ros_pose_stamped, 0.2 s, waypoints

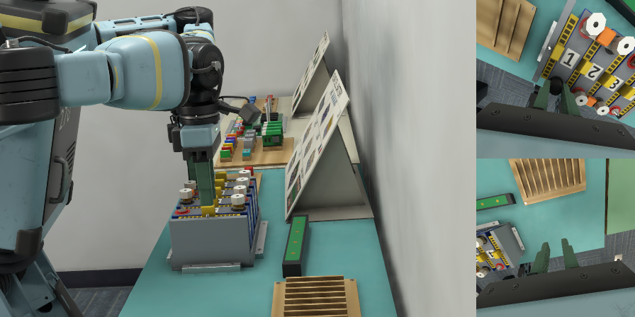R 376 -330 207, 0 -2 -100, -10 -99 2, 24. L 328 70 130, 0 0 -100, 15 -99 0, 22. Base. Camera 440 -1474 572, -1 97 -26, 100 -1 -9
right_pose: {position: {x: 0.3757, y: -0.3303, z: 0.2075}, orientation: {x: 0.999, y: -0.051, z: 0.002, w: 0.009}}
right_gripper: {position: 0.0242}
left_pose: {position: {x: 0.3276, y: 0.0703, z: 0.1300}, orientation: {x: 0.997, y: 0.077, z: -0.001, w: 0.001}}
left_gripper: {position: 0.0223}
base: {forward: 0.0000, left: 0.0000, turn_left: 0.000}

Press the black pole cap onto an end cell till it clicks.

right_pose: {position: {x: 0.3756, y: -0.3303, z: 0.2075}, orientation: {x: 0.999, y: -0.051, z: 0.002, w: 0.009}}
left_pose: {position: {x: 0.3276, y: 0.0703, z: 0.1220}, orientation: {x: 0.997, y: 0.077, z: -0.001, w: 0.002}}
left_gripper: {position: 0.0140}
